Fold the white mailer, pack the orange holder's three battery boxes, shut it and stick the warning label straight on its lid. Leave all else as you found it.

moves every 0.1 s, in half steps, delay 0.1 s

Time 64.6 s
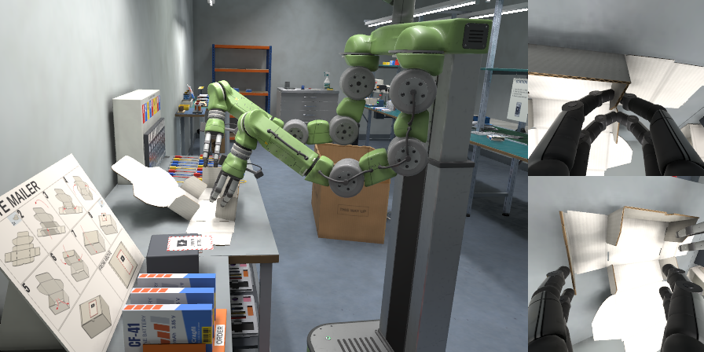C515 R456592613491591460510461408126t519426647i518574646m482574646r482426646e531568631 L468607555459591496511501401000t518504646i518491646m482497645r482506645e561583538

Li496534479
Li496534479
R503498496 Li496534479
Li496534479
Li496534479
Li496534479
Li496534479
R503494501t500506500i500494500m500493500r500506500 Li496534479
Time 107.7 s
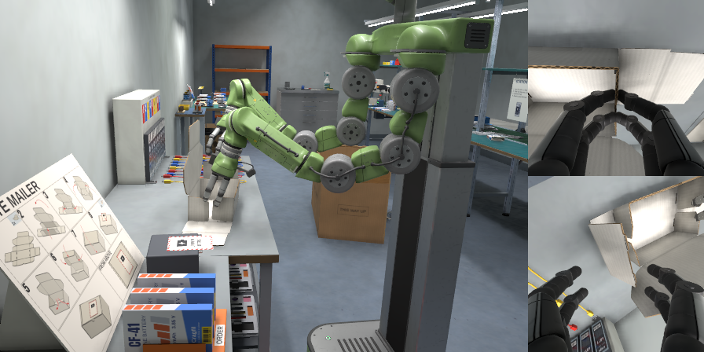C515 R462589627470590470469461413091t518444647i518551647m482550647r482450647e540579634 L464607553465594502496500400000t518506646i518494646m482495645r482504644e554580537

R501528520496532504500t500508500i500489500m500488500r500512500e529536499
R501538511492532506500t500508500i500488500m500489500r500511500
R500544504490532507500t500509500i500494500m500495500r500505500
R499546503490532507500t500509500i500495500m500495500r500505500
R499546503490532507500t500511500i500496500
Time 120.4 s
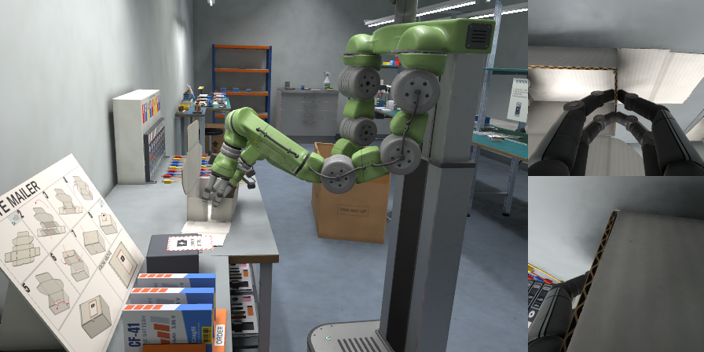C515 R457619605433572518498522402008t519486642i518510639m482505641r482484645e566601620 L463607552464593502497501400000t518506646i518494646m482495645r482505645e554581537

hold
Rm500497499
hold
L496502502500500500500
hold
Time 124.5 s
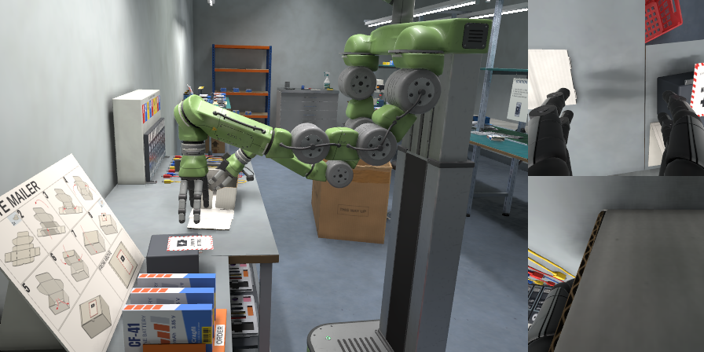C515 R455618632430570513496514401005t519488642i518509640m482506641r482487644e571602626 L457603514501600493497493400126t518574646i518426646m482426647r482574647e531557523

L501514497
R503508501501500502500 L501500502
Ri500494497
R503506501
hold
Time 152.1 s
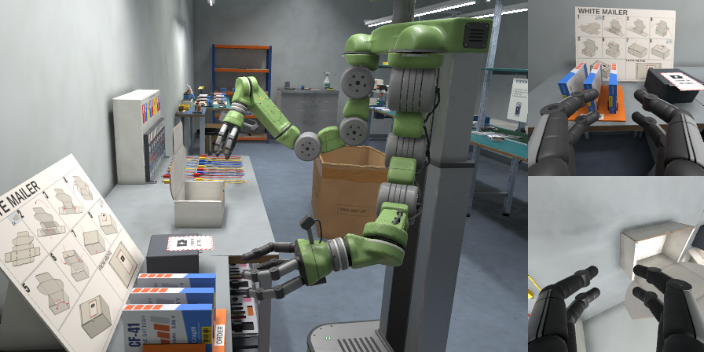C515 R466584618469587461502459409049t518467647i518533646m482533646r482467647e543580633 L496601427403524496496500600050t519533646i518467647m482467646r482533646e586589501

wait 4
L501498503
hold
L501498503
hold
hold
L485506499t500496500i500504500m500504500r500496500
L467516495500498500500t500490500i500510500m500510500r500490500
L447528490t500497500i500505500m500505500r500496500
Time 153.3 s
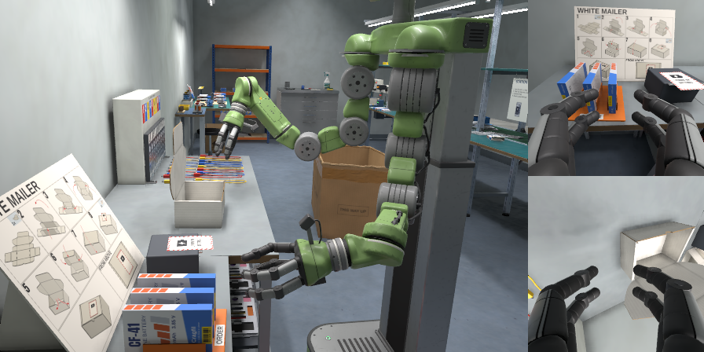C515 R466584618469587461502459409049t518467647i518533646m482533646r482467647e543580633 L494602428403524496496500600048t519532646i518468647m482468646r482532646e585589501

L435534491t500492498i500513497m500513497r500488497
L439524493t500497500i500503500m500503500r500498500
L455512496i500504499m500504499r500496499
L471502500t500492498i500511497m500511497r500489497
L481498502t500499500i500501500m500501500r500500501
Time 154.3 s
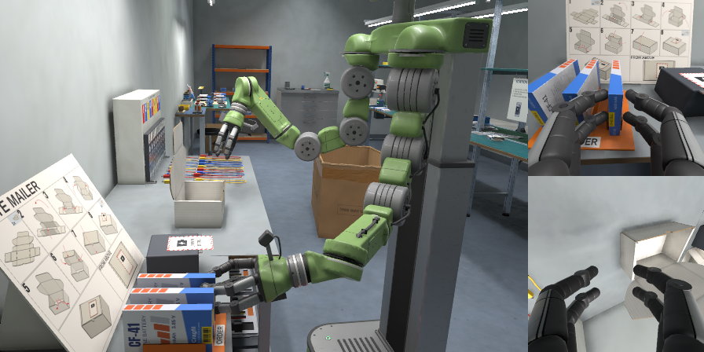C515 R466584618469587461502459409049t518467647i518533646m482533646r482467647e543580633 L477609425403524495495500600025t519521646i518480646m482480646r482520646e577588495

Li500499500m500499500
Rt500497500i500503500m500503500r500498500 Lt500497500i500504500m500504500r500496500
Rt500492500i500509500m500508500r500492500 L503496499t500495500i500506500m500506500r500494500
Rt500486500i500514500m500513500r500487500 Lt500495500
Rt500483500i500517500m500517500r500483500 L502498496t500495500i500506500m500506500r500494500
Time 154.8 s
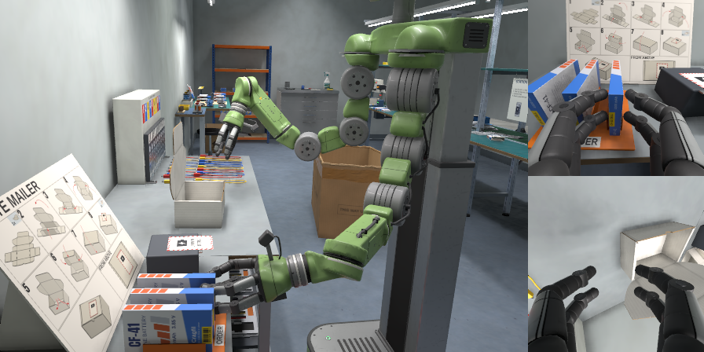C515 R466584618469587461502459409059t518462647i518537646m482537647r482463647e543580633 L477609425403524495495500600021t519519647i518482647m482481647r482519647e577587495

Rt500484500i500516500m500517500r500483500 Lt500495500i500506500m500506500r500494500
Lt500495500i500506500m500506500r500497500
Rm500506500 Lt500497499i500504498m500504498r500495498
Lt500492497i500512495m500511495r500487495
L500496500t500487494i500519491m500518491r500480491
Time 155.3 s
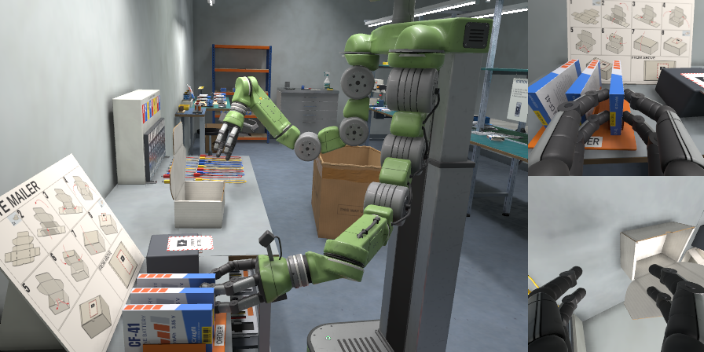C515 R466584618469587461502459409095t518444647i518555647m482556647r482444647e543580633 L477609425403524495495500600015t519515647i518485647m482485647r482516647e577587494

L502484501t500486493i500521490m500521490r500478490
L502468501m500520491
L504444502r500480491
L507422503
L513410510495504502500
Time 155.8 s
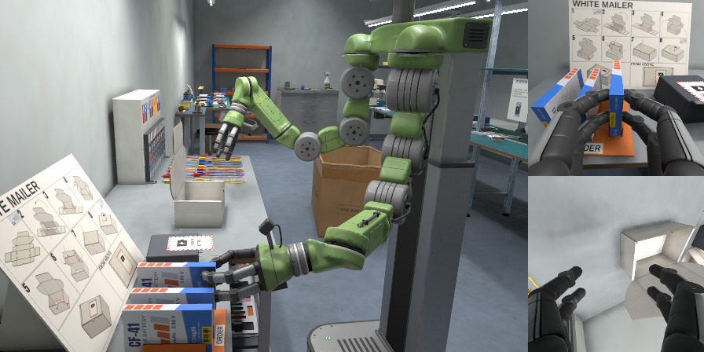C515 R466584618469587461502459409095t518444647i518555647m482556647r482444647e543580633 L477601425403524495495500600012t519514646i518486646m482486646r482514647e577586494

L518412522489510504500
L517434535481518507500
L512462545476524509500
R495502496505500498500 L507482556472530511500
R490504489512500494500 L504488562467534513500
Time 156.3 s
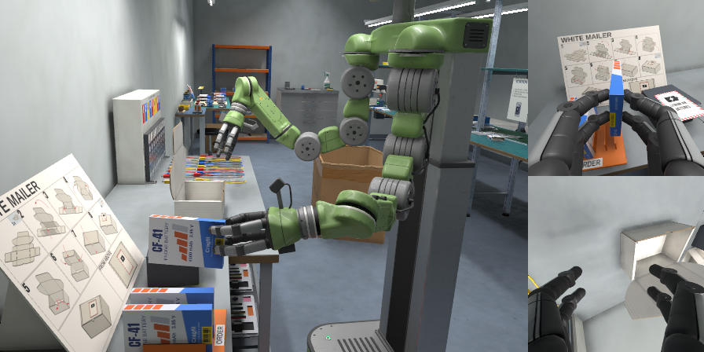C515 R466584618469587461502460409095t518444647i518555647m482556647r482444647e543580633 L481584433402520505508515599012t519514646i518486646m482486646r482514647e579584496

R481508480520498490500 L505490569462538515500
R473512472528496487500 L506488576459542516500
R470514466534496485500 L506490580459544516500
R470514466535496486500 L503490581457544515500
R469516468535496486500 L503488581457544517500
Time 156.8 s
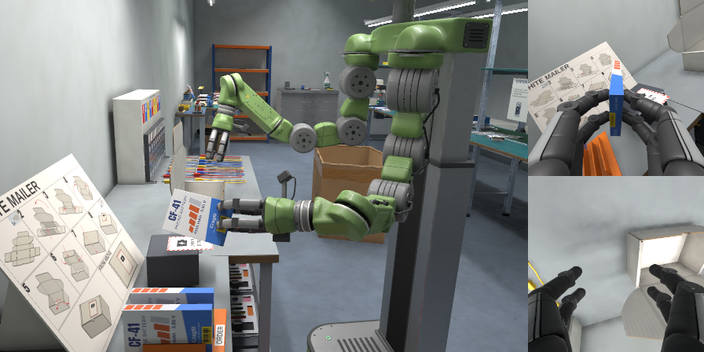C515 R459588611480596482501482402095t518444647i518555647m482556647r482444647e537571626 L482582453407514533536550579012t519514646i518486646m482486646r482514646e579586497

R471520468534496485500 L505488582457546517500
R474534470528496487500 L505488582457546517500
R480546477522498491500 L502486585457546515500
R490556489513498495500 L499486590457544515500
R498558499 L496486593457544517500
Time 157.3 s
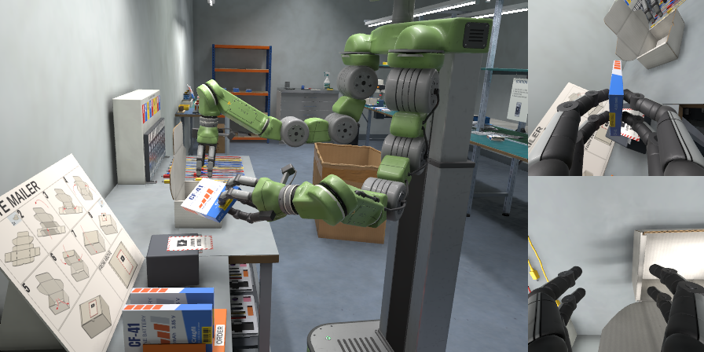C515 R453597604493599507504508400095t518444647i518555647m482556647r482444647e527563615 L483579475423521561550579535012t519514646i518486646m482486646r482514646e575585498

R503558504 L491486602457544517500
R503556504 L483484609457544515500
R502558501500500500500 L476484617457544515500
R502554501 L466484623460542514500
R502542501 L460484627463540513500
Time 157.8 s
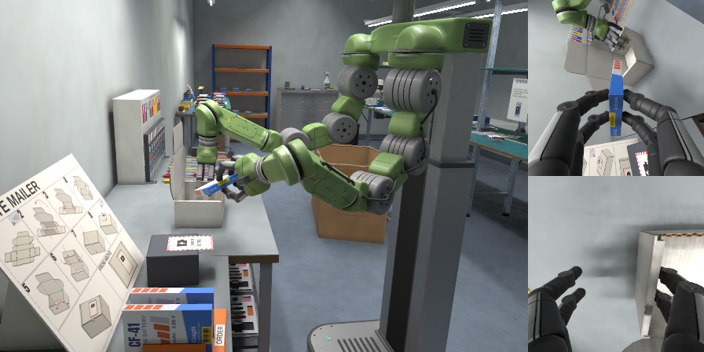C515 R452613604493599509504509400095t518444647i518555647m482556647r482444647e528573614 L479577503446539574541590483012t519514646i518486646m482486646r482514646e568583502

R502528501 L457486628465536512500
R504514502 L457486628465534512500
L455486627465534512500
L455484627465534512500
L458486622468532511500
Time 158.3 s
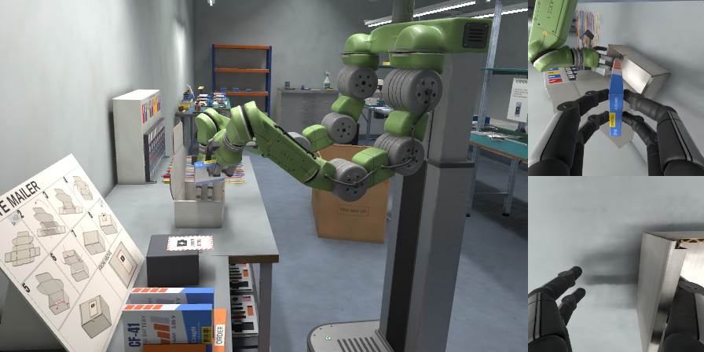C515 R453618604493599508504509400095t518444647i518555647m482556647r482444647e529577615 L467574537465559573519581444012t519514646i518486646m482486646r482514646e554577512

L466488595475524510500
L479492563483516507500
L492496531491508505500
hold
hold
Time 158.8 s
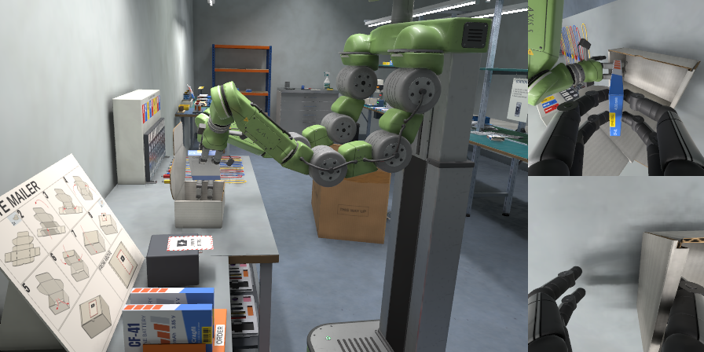C515 R452618604493599508504509400095t518444647i518555647m482556647r482444647e530577615 L461573555473569567503570429012t519514646i518486646m482486646r482514646e543571521

hold
hold
L502498501
R501498503
hold
hold
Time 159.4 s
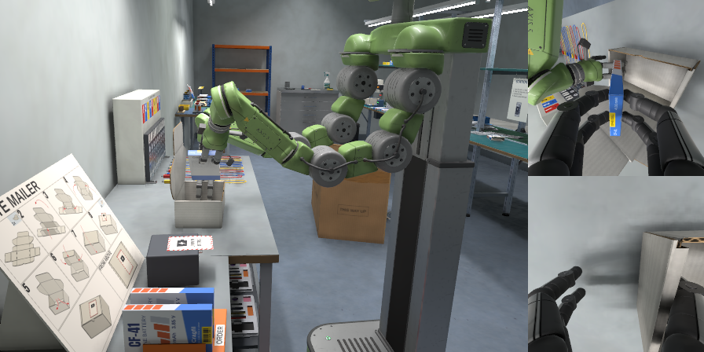C515 R452618604493599508504509400095t518444647i518556647m482556647r482444647e529577615 L461573555473569567503570429012t519514646i518486646m482486646r482514646e543571521

hold
R501498498 L497512505
R499498497 L495532511
L491558520498500499500e499532511
L485578526496500500500
L484580528
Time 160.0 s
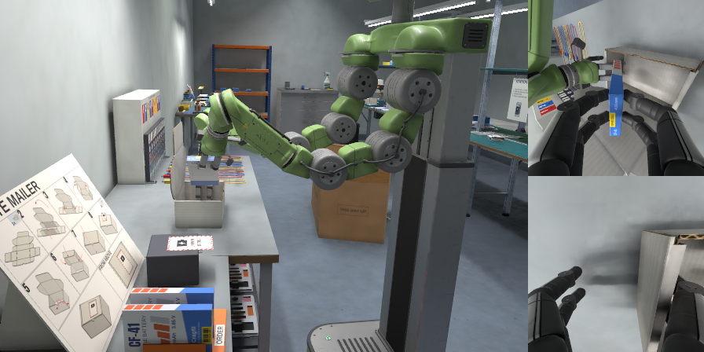C515 R452618604493599508504509400095t518444647i518556647m482556647r482444647e529577615 L460579557473569567503570429012t519514646i518486646m482486646r482514646e543574522

L489570523
L497560516502500501500
L501544512504500502500
R503498499 L503528508
L503516504502498501500
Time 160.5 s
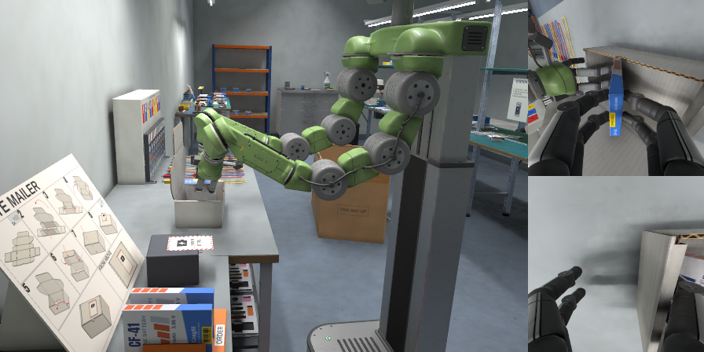C515 R452618604493599508504509400095t518444647i518556647m482556647r482444647e529578615 L457597562473569567503570429012t519514646i518486646m482486646r482514646e545582525

L502506501
hold
hold
L500500504491504496500t500493498i500510496m500510496r500490496
L500502509482506491500t500499500i500501500m500501500r500499500
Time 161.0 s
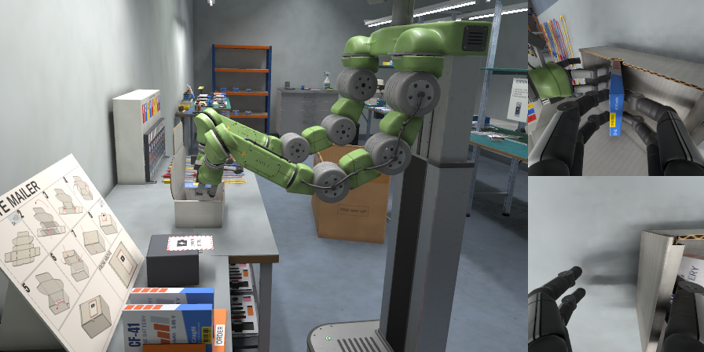C515 R452618604493599508504509400095t518444647i518556647m482556647r482444647e529578614 L457600563472569567503571429012t519514646i518486646m482486646r482514646e546583525

L499506511476508491500t500501500i500499500m500499500r500501500
L500512509476508491500t500501499i500498500m500498500r500501500
L501518512477506489500t500502499i500498500m500498500r500501499
L501520512477506489500t500502500i500498500m500497500r500501500
L501522512477506489500t500509500i500491500m500490500r500508499
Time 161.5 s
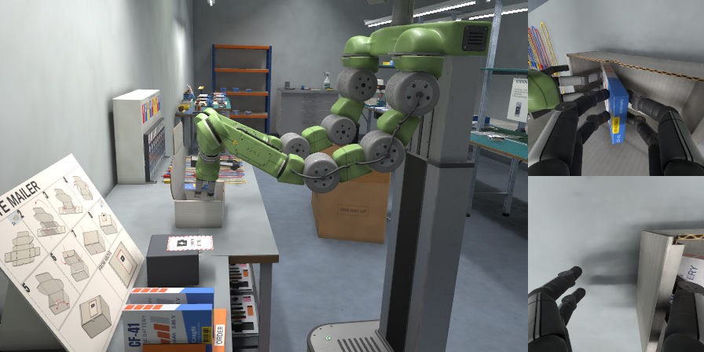C515 R452618604493599508504509400095t518444647i518555647m482556647r482444647e529578614 L456602564483582554504556417018t519517646i518483647m482484646r482518647e540577529

L501526512477506489500t500514500i500484499m500486500r500515499
L500532504476504491500t500517500i500481499m500483500r500520499
L500538500476504491500t500518500i500482500m500482500r500519500
L501538498477504489500t500518500i500483500m500481500r500517500
L501536498477504489500t500520500i500483500m500481500r500517500
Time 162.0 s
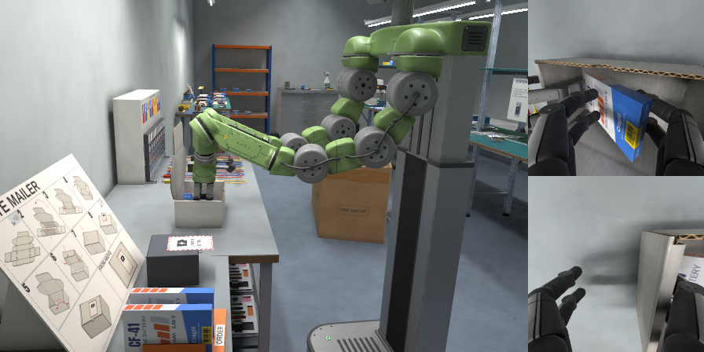C515 R452618604493599508504509400095t518444647i518555647m482556647r482444647e529578615 L456611566494593536504536407056t519536646i518464646m482466647r482537646e535572535

L502524496480502495500t500519500i500482500m500481500r500517500
L503512495485500499500r500512500
L503502493491500500500i500493500
L503496493t499499500
L503488493
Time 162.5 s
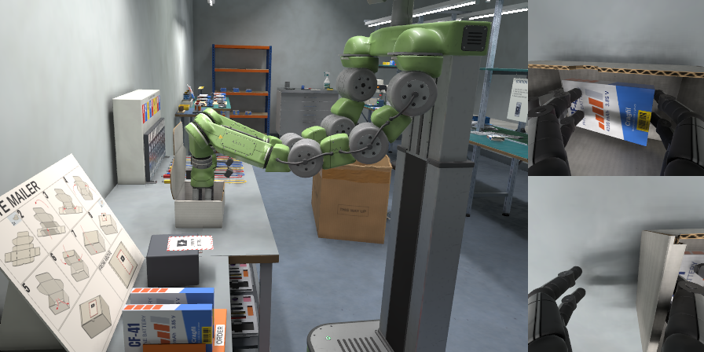C515 R452618604493599508504509400095t518444647i518555647m482556647r482444647e529578615 L456617564499598521504521402102t519561647i518443647m482442647r482558647e532570539

L503478495t500498500
L503456499
L503440504
L503456504
L502482501
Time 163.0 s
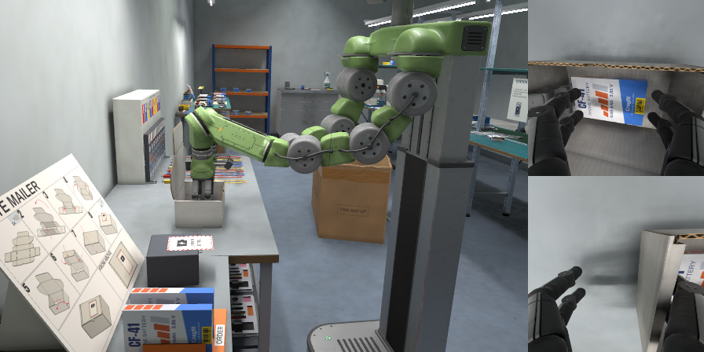C515 R452618604493599508504509400095t518444647i518555647m482556647r482444647e529578615 L456609564499598521504521402100t519558647i518442647m482442647r482558647e531566539

L503496499
hold
L503496499t500497500i500503500m500502500r500497500
L504482500t500492500i500508500m500508500r500491500
L510462498502498501500t500488500i500512500m500511500r500488500
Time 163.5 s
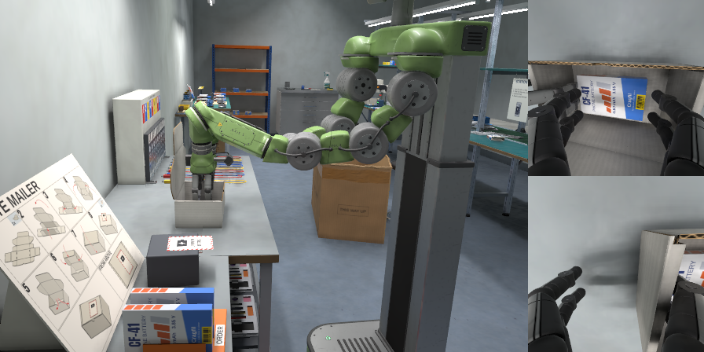C515 R452618604493599508504509400095t518444647i518555647m482556647r482444647e529578615 L456607564499598521504521402099t519558647i518443647m482442647r482558646e531565539

L518440486506494501500i500512500m500511500r500488500
L524428469514488502500t500494500i500512500m500511500r500488500
L528444447523482502500t500496500i500512500m500512500r500488500
L532470429531474504500t500495500i500512500m500512500r500488500e540526439
L536484411539468505500t500493500i500512500m500512500r500488500e554544428
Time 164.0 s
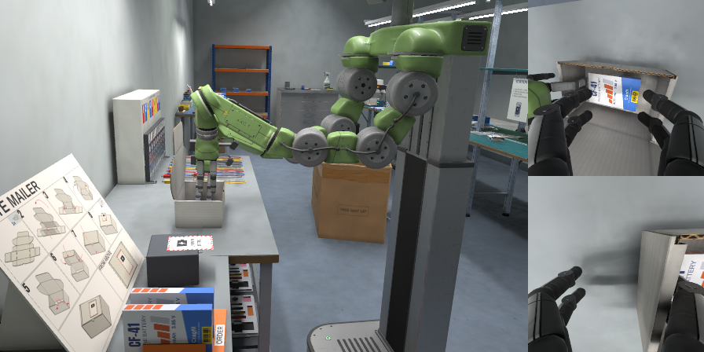C515 R452618604493599508504508400095t518444647i518555647m482556647r482444647e529578615 L460593558495595530511530405070t519545647i518460647m482458647r482540646e535562534

L538488401546464506500t500492500i500512500m500512500r500488500e565548424
L540488397548462507500t500488500i500511500m500512500r500489500e569546429
L543490396548462507500t500488500i500505500m500505500r500495500e571544439
L542490398548462507500t500488500i500504500m500505500r500496500e570540447
Re498498499 L541490400548462505500t500498499i500505499m500505499r500495499e565540456
